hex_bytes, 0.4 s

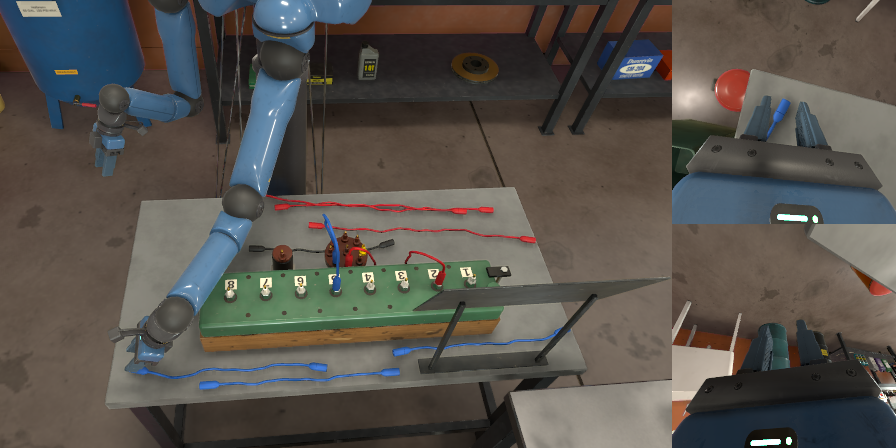R -615 1104 1033, -32 91 -27, 64 0 -77, 36. L -414 1155 480, -57 82 -9, -16 0 99, 36. Base. Camera 2038, 4 79 61, 100 -5 0

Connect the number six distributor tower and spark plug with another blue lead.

8008008008008008009F07878008AF8008008009CC800800800
